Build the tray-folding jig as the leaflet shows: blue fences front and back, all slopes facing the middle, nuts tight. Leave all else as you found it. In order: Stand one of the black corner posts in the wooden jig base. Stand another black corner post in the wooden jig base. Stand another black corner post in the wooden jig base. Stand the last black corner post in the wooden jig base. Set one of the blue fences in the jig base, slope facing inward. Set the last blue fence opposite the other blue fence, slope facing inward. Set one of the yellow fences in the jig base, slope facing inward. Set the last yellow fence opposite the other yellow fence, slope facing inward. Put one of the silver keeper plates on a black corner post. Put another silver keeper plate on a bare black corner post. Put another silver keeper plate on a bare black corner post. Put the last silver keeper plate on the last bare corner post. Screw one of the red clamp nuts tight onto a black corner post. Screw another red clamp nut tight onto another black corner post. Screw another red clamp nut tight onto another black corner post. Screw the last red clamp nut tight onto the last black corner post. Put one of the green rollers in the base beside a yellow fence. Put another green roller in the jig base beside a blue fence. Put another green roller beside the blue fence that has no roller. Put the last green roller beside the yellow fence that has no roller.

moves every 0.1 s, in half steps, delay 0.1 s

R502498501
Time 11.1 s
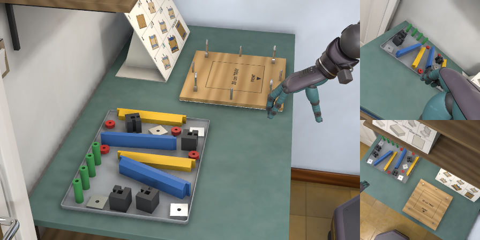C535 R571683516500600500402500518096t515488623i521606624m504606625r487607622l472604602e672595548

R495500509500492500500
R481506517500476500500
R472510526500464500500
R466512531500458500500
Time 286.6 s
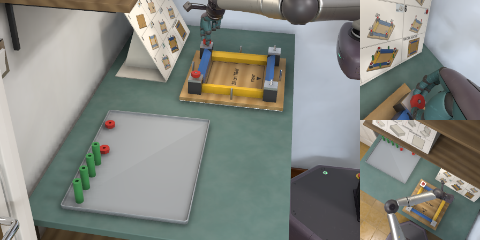C535 R525715689499600500487500599021t514529624i524563626m506567626r490543556l478542551e585643593

R509502499499558497500
R509502499499556497500
R509500499499536497500
Rm499482492
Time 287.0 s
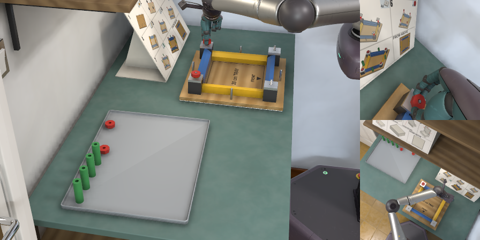C535 R525715689499600500509500600021t514529624i524563626m506568626r490543556l478542551e583650594

hold
hold
hold
R510502497499534497500
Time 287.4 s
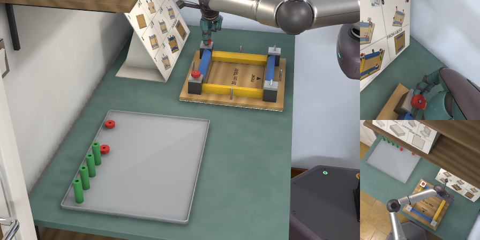C535 R525715689499600500515500599021t513529624i524563626m506568626r490543556l478542551e582651595

R509502499499560497500t511528489m499481492
R509500499499558497500
R511500498
hold
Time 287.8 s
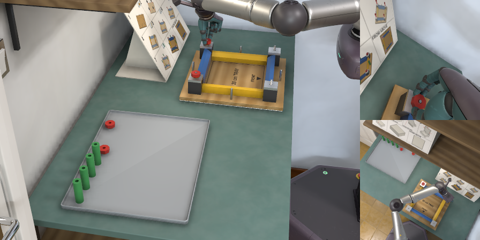C535 R524715689498600501538500592021t513529624i524562625m507569626r490543556l478542551e580654598

hold
hold
Rt510522493i498488496m498484494
Rt504507499i499496499m499494499
Rt500499500i500501500m500501500
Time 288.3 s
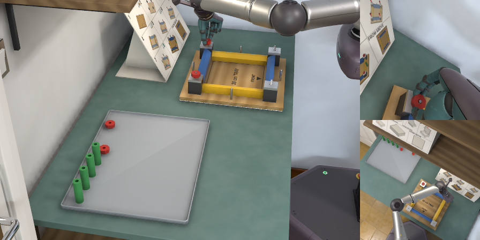C535 R525715689498600501541500591022t513529624i525562626m507569626r490543556l478542551e579654599

Rt500497500i499503500m501503500
Rt500495500i499505500m501505500
Rt501490500i498511499m500508499r500500503l501498502
Rt502493500i499510499m499504499r500499503l501497503
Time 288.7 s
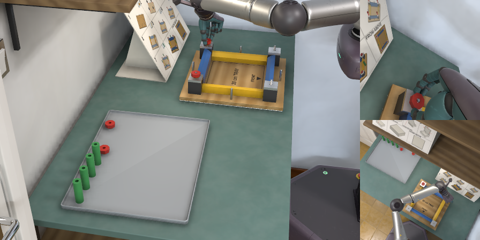C535 R526715689499600501542500591031t513525624i525569626m508573626r490543556l478542551e579654599

R502500501i499507499m499500499r500498507l500499504
Ri500501500r500499504l500499503
Ri500498500l500500502
R502494501r500500502l500500502
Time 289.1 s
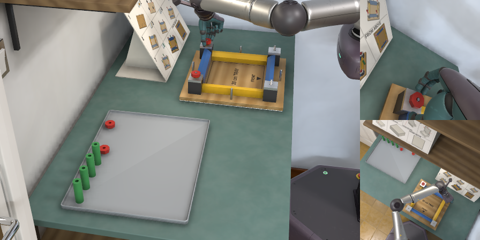C535 R526716688500600500542500591042t514519624i524576625m507575625r490541562l478539555e579655599

R502478501l501500502e499494502
R501458498i500499500r500500502e499486502
R489440483500492500500r500500502l501500502e504476495
R475432464500484500500r500500502e512470483
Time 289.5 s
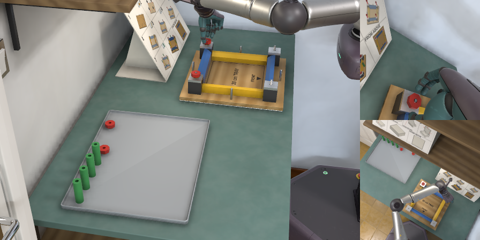C535 R525711688500600500542500591041t514519624i524575625m507575625r490541564l479539557e579654600

R459446441500472500500l500500502e518474472
R447466427500466500500e519482470
R440488418500462500500e519494469
R438500415500462500500e519500470
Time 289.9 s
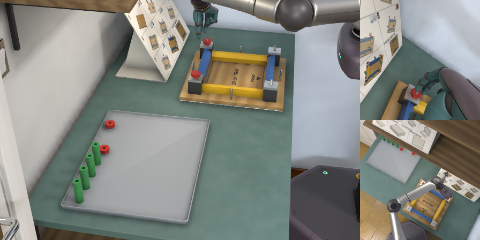C535 R519704680500600500530500595041t514519624i524574625m507575625r490541566l479539559e582649596

R446516424500466500500e512510477
R456530438500472500500
R473526461498482499500
R488516481
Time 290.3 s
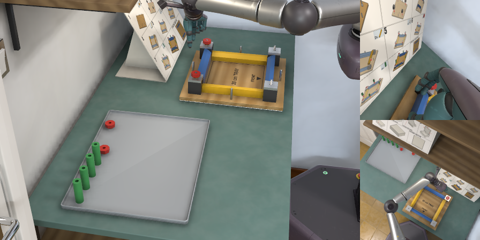C535 R509706666500600501509499600041t514519624i524574625m507575625r490541566l478539560e585650591

R498504495499496502500
R502500501
hold
R503498503500500500500
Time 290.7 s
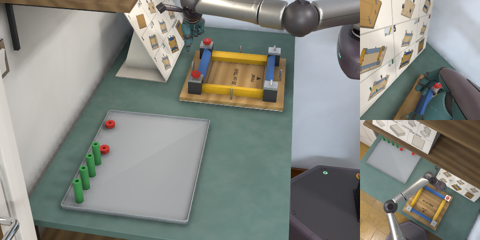C535 R508708664500600500506500600041t514519624i524574625m507575625r490541566l478539560e585651590

hold
B500501500
B500505500
B500514500
B500524500
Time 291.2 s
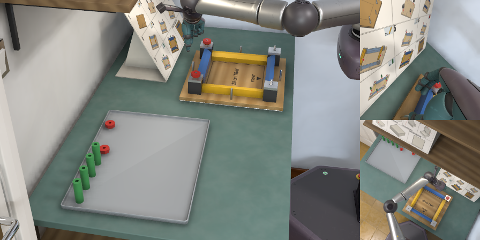C535 R508708663500600500506500600041t514519624i524574625m507575625r490541566l478539560e585651590

B501534500
B501542500
B501549500
B500555500
